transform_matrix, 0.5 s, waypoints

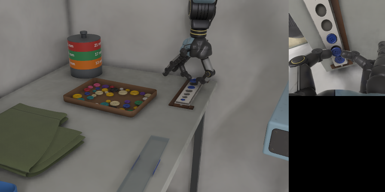R 520 -234 29, 3 -1 -100, 98 -20 3, 22, tips 0 -25 158, 30 115 164, 0 21 160, -30 118 163. Base. Camera 107 836 479, 46 -78 -42, -86 -51 0
matrix: 0.204 0.978 0.033 0.520 0.979 -0.203 -0.012 -0.234 -0.005 0.035 -0.999 0.029; gripper: 0.022; thumb: 0.000 -0.025 0.158; index: 0.030 0.115 0.164; middle: 0.000 0.021 0.160; ring: -0.030 0.118 0.163
base: 0.000 0.000 0.000

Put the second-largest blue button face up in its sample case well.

matrix: 0.204 0.978 0.035 0.519 0.979 -0.203 -0.013 -0.234 -0.005 0.036 -0.999 0.018; gripper: 0.020; thumb: 0.000 -0.024 0.157; index: 0.030 0.116 0.164; middle: 0.000 0.019 0.159; ring: -0.030 0.120 0.162
